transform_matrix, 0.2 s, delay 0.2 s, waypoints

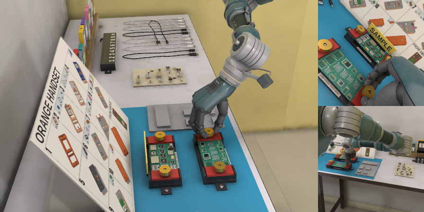R 445 -15 46, 0 1 -100, 97 25 0, 17, tips 15 30 124, 24 61 124, 6 63 125, -10 43 56, -22 41 51. Base. Camera 631 740 616, -7 -84 -54, -100 9 -2
matrix: -0.250 0.968 0.000 0.445 0.968 0.250 0.008 -0.015 0.008 0.002 -1.000 0.046; gripper: 0.017; thumb: 0.015 0.030 0.124; index: 0.024 0.061 0.124; middle: 0.006 0.063 0.125; ring: -0.010 0.043 0.056; little: -0.022 0.041 0.051
base: 0.000 0.000 0.000

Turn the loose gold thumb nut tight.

matrix: 0.524 0.852 0.003 0.446 0.852 -0.524 0.006 -0.016 0.007 0.000 -1.000 0.046; gripper: 0.003; thumb: 0.016 0.043 0.121; index: 0.022 0.057 0.124; middle: 0.006 0.058 0.123; ring: -0.010 0.043 0.055; little: -0.021 0.041 0.052
